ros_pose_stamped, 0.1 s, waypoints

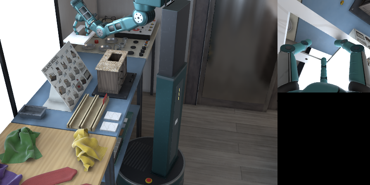R 619 -135 252, 0 0 -100, -20 98 0, 71, tips 0 -47 153, 37 21 152, -37 21 152. Base. Camera -690 1592 1120, 38 -75 -54, -89 -45 1
pose: {position: {x: 0.6187, y: -0.1351, z: 0.2520}, orientation: {x: -0.103, y: 0.995, z: -0.001, w: 0.001}}
gripper: {position: 0.0713}
thumb: {thumb_x: 0.0000, thumb_y: -0.0472, thumb_z: 0.1527}
index: {index_x: 0.0369, index_y: 0.0213, index_z: 0.1522}
middle: {middle_x: -0.0365, middle_y: 0.0211, middle_z: 0.1521}
base: {forward: 0.0000, left: 0.0000, turn_left: 0.000}

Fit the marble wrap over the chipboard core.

pose: {position: {x: 0.6186, y: -0.1353, z: 0.2516}, orientation: {x: -0.106, y: 0.994, z: -0.001, w: 0.002}}
gripper: {position: 0.1360}
thumb: {thumb_x: 0.0000, thumb_y: -0.0474, thumb_z: 0.1528}
index: {index_x: 0.0788, index_y: 0.0452, index_z: 0.1452}
middle: {middle_x: -0.0786, middle_y: 0.0451, middle_z: 0.1451}
base: {forward: -0.0130, left: 0.0000, turn_left: 0.000}
